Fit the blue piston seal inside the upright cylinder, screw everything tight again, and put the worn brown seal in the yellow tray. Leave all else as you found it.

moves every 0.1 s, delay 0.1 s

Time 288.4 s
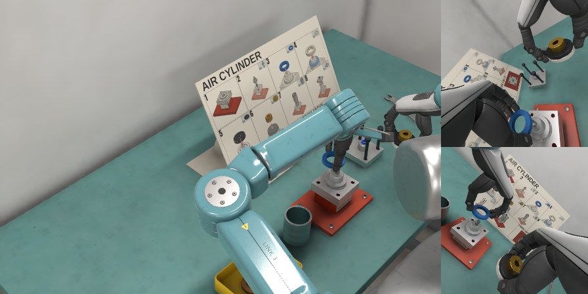C541 R600701499500600500430500571042t515518624i524575626m507575625e690664485 L564707492500600499493499400043t515484624i521426625m504426625e504673425

L500514500
L500512499
L500507499
hold
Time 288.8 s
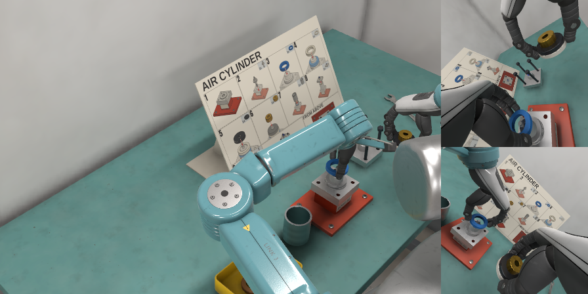C541 R600701499500600500429500571042t515518624i524575626m507575625e690664485 L565713492500600500492500400043t515484624i521427625m504426625e504677426

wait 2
L500500500
L501501499
L501502499
L501503499
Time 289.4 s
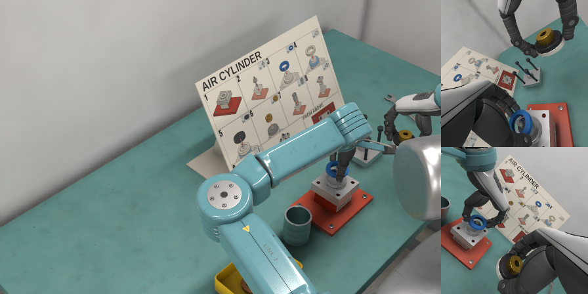C541 R600701499500600500429500571042t515518624i524575626m507575625e690664485 L565714492500600500493500400043t515484624i521427625m504426625e504677426

L500504500
L500505500
L500506500t502486498
L500506499
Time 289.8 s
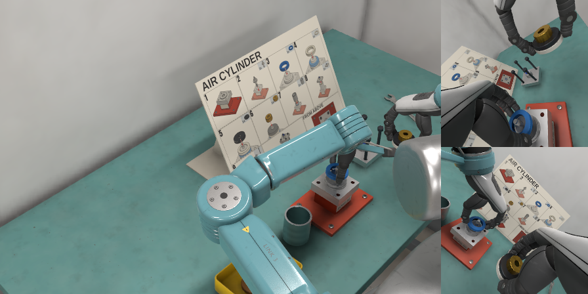C541 R600701499500600500429500571042t515518624i524575626m507575625e690664485 L566716492500600500492500400043t515484624i521427625m504426625e504678426

L500506500e500499500
L500506500
L500505500
L500506500
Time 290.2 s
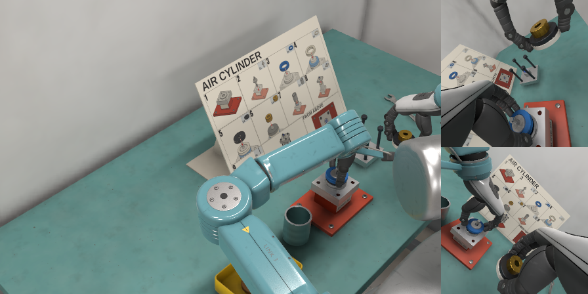C541 R600701499500600500429500571042t515518624i524575626m507575625e690664485 L566718491500600500493500400043t515484624i521426626m504426625e503679425

L500505500
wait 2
Lt501493499i500504499m500503499
L500500500t500501500i500501500m500501500
Li500499500m500499500
L500498500t500501500i500498500m500498500
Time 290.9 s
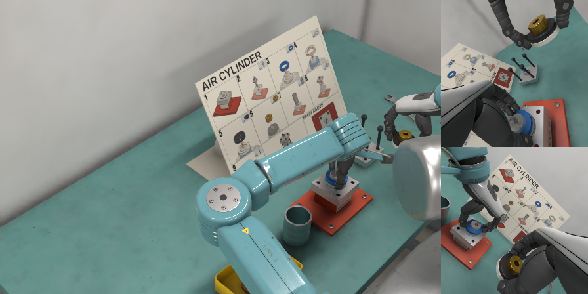C541 R600701499500600500429500571042t515518624i524575626m506575625e690664485 L566719492500600500493500400045t515486624i521426626m504426625e503680425

L500491500t500501500i500497500m500497500
R499499501 L500483500t500502500i500497500m500497500
R491499505500499500500 L500475500t500505500i500493500m500493500
R481500510500497500500 L498470498t500503500
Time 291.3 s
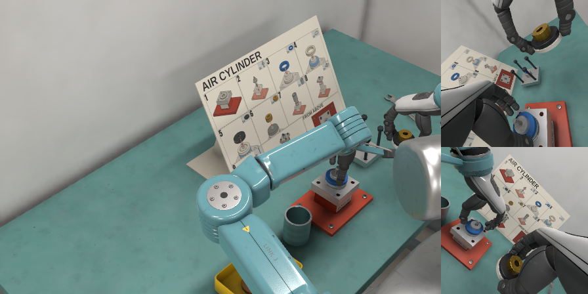C541 R598701500500600500429500571042t515518624i524575626m507575625e688664485 L566713491500600500493500400052t515488624i521421626m504421625e504677425

R469500514500495500500 L485471492500498500500
R460500515500494500500 L471475485500495500500
R451500506500494500500 L459483478500494500500e470491475
R447501494500493501500e454483512 L452491474500493500500e464496468
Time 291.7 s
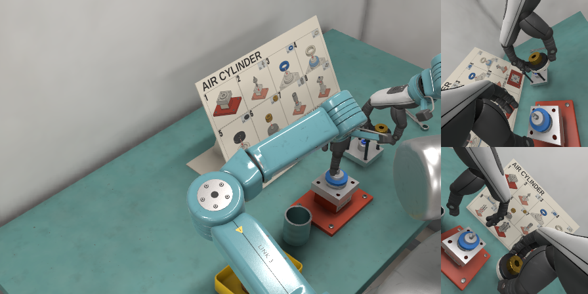C541 R583701504501600499424501565042t515518624i524575626m506575625e674659491 L555703486500600500498500400058t515490624i521417626m504417625e497672419

R454502479501493501500e459484507 L449496472500492500500e464501465
R465505470501494501500e467488504 L449498472500492500500e467502463
R476512472500495501500 L450499472499492500500
R484518480500496501500 L450499472499492500500
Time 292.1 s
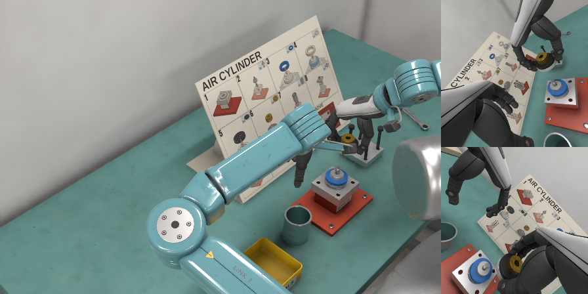C541 R567704494500600500418500558042t515518624i524575626m507575625e659654493 L534701474500600501510501400058t515490624i521417626m504417625e482673403

R493521490 L450499473499492501500
R498518497i500492499m499494499 L451498473499492501500
R500511499 L455498475499493500500
R500504500 L459499478500493500500
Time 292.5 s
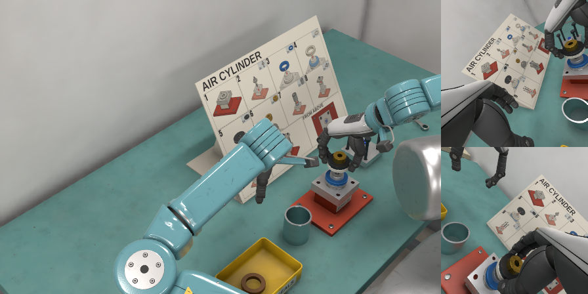C541 R565711492500600500417500556042t515518624i524575626m506575625e657656495 L516701463500600500520500402058t515490624i521417626m504417625e475675389

L465500481500494500500e491502467
L471499484499496500500
L483499491499497500500
L494500497
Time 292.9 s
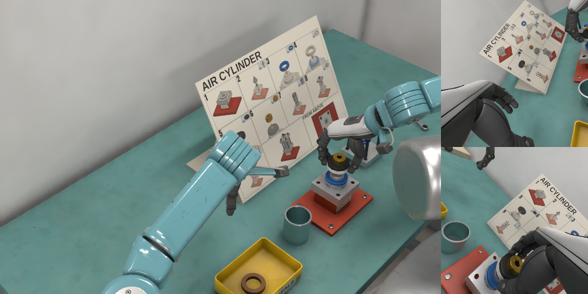C541 R565711491500600500417500556042t515518624i525575626m506575625e657656495 L502701455500600500527500404058t515490624i521417626m504417625e471677375

L500500500500500501500
hold
hold
L500500500
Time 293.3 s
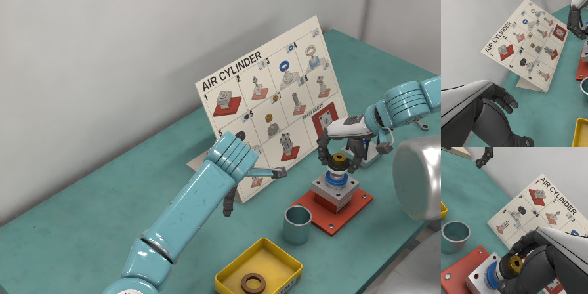C541 R565711492500600500417500556042t515518624i525575626m506575625e657656495 L502701455500600500527500404058t515490624i521417626m504417625e471677374

R501500500
R502502499
R501503499
R500504500
R500504500
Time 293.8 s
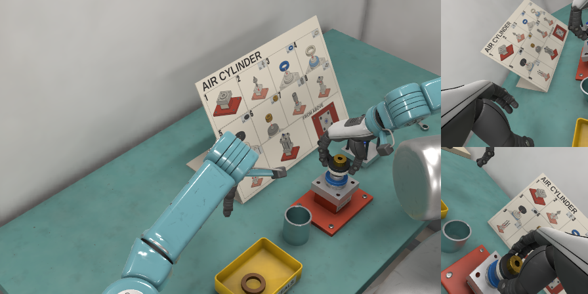C541 R565712491500600500417500556042t515518624i525575626m506575625e657657495 L502701455500600500527500404058t515490624i521417626m504417625e471677374

R500504500
R500504500
R500505500
R500505500
